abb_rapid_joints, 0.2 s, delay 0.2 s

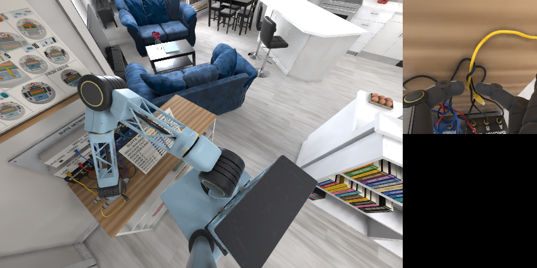R joints -17 65 39 120 -124 45 52, 488 458 864, 38 18 -91, -20 97 11, 18, tips 0 -22 158, 30 124 157, 0 20 160, -30 125 157. Torso joints 671. Base. Camera -7 158 1809, 41 -35 -84, -65 -76 0
MoveAbsJ [-17.4,64.8,39.1,120.0,-124.3,44.9,52.2], vmax, fine, tool0;
g_MoveTo 18.1;
Set_thumb [0.0,-21.6,157.9];
Set_index [30.3,124.3,157.3];
Set_middle [0.0,19.7,160.4];
Set_ring [-30.3,125.2,156.6];
Set_torso [671.1];
Set_base [0.0,0.0,0.0];

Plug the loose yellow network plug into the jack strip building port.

MoveAbsJ [-17.5,65.8,38.8,119.7,-125.2,45.4,52.8], vmax, fine, tool0;
g_MoveTo 18.3;
Set_thumb [0.0,-21.4,157.9];
Set_middle [0.0,19.4,160.6];
Set_ring [-30.3,125.1,156.7];
Set_base [0.1,0.0,0.0];
